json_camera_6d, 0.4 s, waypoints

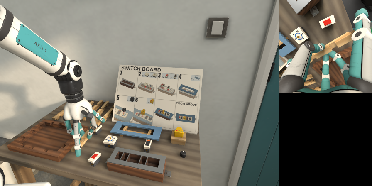R -209 160 663, 10 92 38, -97 1 24, 13, tips 0 -15 146, 98 -32 141, 8 12 146, -7 12 146, -99 -32 140. Base. Camera 497, -2 -91 -40
{"arm": {"position": [-0.209, 0.160, 0.663], "rotation": [-0.220, 0.395, -0.892, -0.970, 0.006, 0.242], "gripper": 0.013, "thumb": [0.000, -0.015, 0.146], "index": [0.098, -0.032, 0.141], "middle": [0.008, 0.012, 0.146], "ring": [-0.007, 0.012, 0.146], "little": [-0.099, -0.032, 0.140]}, "base": [0.000, 0.000, 0.000]}

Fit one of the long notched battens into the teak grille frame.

{"arm": {"position": [-0.255, 0.139, 0.662], "rotation": [0.185, 0.370, -0.910, -0.979, 0.145, -0.141], "gripper": 0.001, "thumb": [0.000, -0.004, 0.141], "index": [0.094, -0.031, 0.143], "middle": [0.006, 0.004, 0.142], "ring": [-0.005, 0.004, 0.142], "little": [-0.093, -0.031, 0.143]}, "base": [0.000, 0.000, 0.000]}
